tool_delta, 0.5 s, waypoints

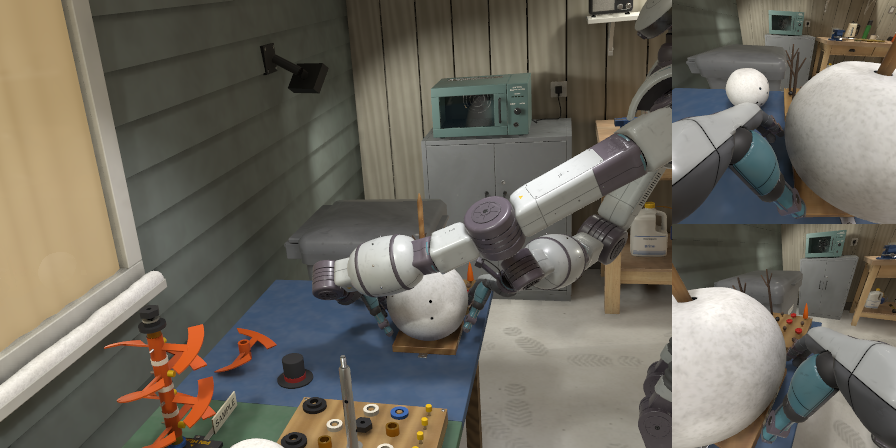R 271 873 1728, -54 84 8, 18 2 98, 112, tips 22 -9 153, 30 124 155, 6 124 154. L 50 875 1752, 54 84 -5, -5 -2 -100, 112, tips 21 8 153, 30 -124 155, 6 -124 155. Base. Camera 914, -3 32 95, 99 10 0

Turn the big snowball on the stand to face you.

R499501501500500500499t500501500i501499500m500500500 L500499501500500500499t500500500m500500500 B500500500
